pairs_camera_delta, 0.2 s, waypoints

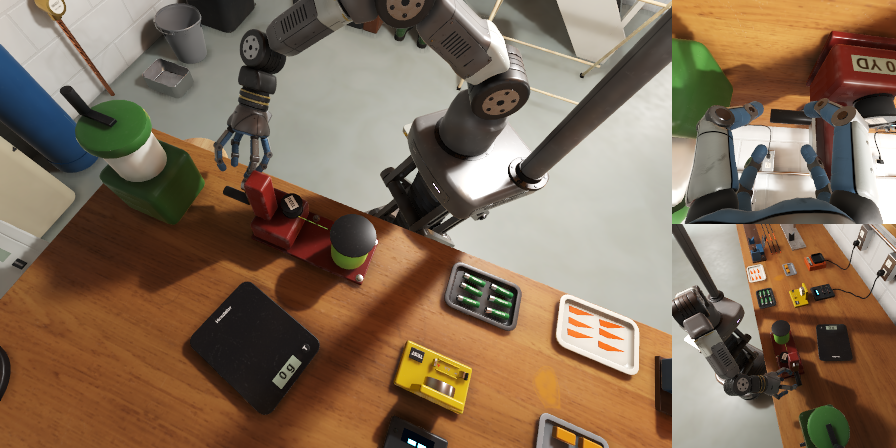R -203 -121 694, -29 89 35, 56 46 -69, 62, tips 0 -38 123, 37 0 123, 0 38 123, -38 0 123. Camera 721, 5 -42 -90

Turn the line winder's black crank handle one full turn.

position x=-30 y=+28 z=+7 rotation rx=-5.7 ry=+2.5 rz=+1.3 grip=-1 thumb thumb_x=+0 thumb_y=+0 thumb_z=+0 index index_x=+0 index_y=+0 index_z=+0 middle middle_x=+0 middle_y=+0 middle_z=+0 ring ring_x=-1 ring_y=+0 ring_z=+0
